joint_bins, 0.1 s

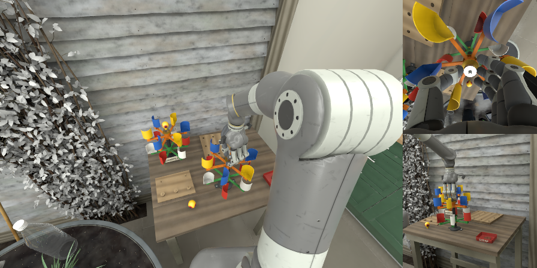R joints 4 13 4 114 -18 62 132, 521 0 240, 0 0 -100, -85 -53 0, 29, tips 0 -27 176, 30 23 178, 0 26 179, -30 22 178. Torso joints 786. Base. Camera 23 153 841, 74 -3 -68, -4 -100 0

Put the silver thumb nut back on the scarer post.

131 129 132 128 126 128 91 59 128 128 128 128 128 128 128 128 128 128 128 128 128 128 128 128
